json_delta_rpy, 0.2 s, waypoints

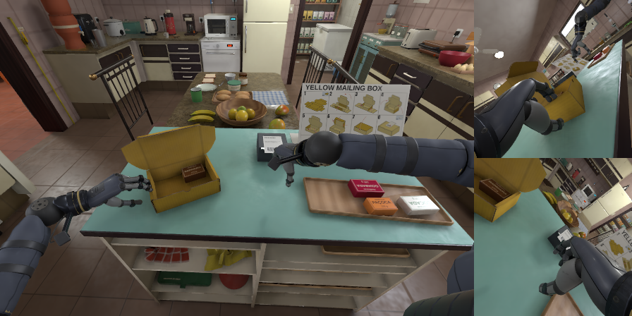R 509 -305 105, 11 -8 -99, 99 1 11, 49, tips 15 2 125, 15 91 125, 6 43 74, -10 40 66, -22 39 60. L 600 125 55, 20 -69 -69, -14 68 -72, 45, tips 15 -17 124, 23 -77 126, 6 -77 125, -10 -41 66, -21 -39 60. Base. Head -19 40. Camera 130 -28 536, 73 -25 -64, -32 -95 0

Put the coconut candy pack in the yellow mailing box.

{"right": {"position": {"x": -25.4, "y": -52.2, "z": -2.6}, "rotation": {"roll": -0.3, "pitch": 0.1, "yaw": -2.2}, "thumb": {"thumb_x": 0.0, "thumb_y": -0.5, "thumb_z": -0.4}, "index": {"index_x": 0.0, "index_y": 0.2, "index_z": 0.0}, "middle": {"middle_x": 0.0, "middle_y": 0.2, "middle_z": -0.4}, "ring": {"ring_x": -0.1, "ring_y": 0.2, "ring_z": -0.5}, "little": {"little_x": 0.1, "little_y": 0.0, "little_z": 0.1}}, "left": {"position": {"x": -0.3, "y": 0.7, "z": -4.7}, "rotation": {"roll": 0.7, "pitch": 0.4, "yaw": 0.1}, "grip": 0.31, "thumb": {"thumb_x": -0.1, "thumb_y": 0.3, "thumb_z": 0.3}, "index": {"index_x": 0.4, "index_y": 2.6, "index_z": -0.5}, "middle": {"middle_x": 0.0, "middle_y": 6.5, "middle_z": -1.1}, "ring": {"ring_x": -0.2, "ring_y": 0.2, "ring_z": -0.5}, "little": {"little_x": -0.1, "little_y": 0.0, "little_z": -0.4}}, "base": {"forward": 0.1, "left": 0.0, "turn_left": 0.0}}
